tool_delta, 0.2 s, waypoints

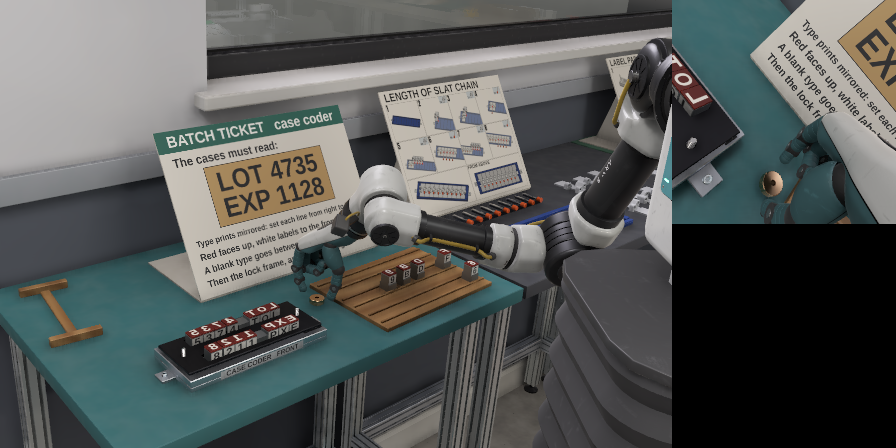R -4 608 1169, 0 100 0, -87 0 50, 26, tips 15 18 124, 15 75 126, 6 44 74, -10 40 66, -22 39 60. Base. Camera 637, 2 38 92, 100 -5 0

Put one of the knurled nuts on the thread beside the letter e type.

R500500511500500500499t500500500i500500500m500500500r500500500l500500500 B500500500
